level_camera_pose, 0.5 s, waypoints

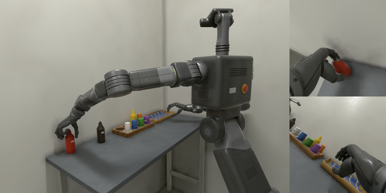R 199 356 1387, -75 64 18, -62 -77 13, 31, tips 15 24 124, 21 70 125, 4 70 125, -12 71 122, -28 73 109. L -423 354 919, -2 99 17, 100 0 8, 58, tips 15 -10 125, 24 -83 125, 6 -83 125, -10 -40 66, -21 -39 59. Base. Camera 448, 0 16 99, 100 3 0
R550589597425564518438423513031t500500500i500500500m500500500r500500500l500500500 L394588480498599517600500508058t500500500i500500500m500500500r500500500l500500500 B500500500

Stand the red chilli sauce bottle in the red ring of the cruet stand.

R550589597425564518437423514031i500501500m500501500 L394590480498599517600500508056t500498500i500502500m500502500
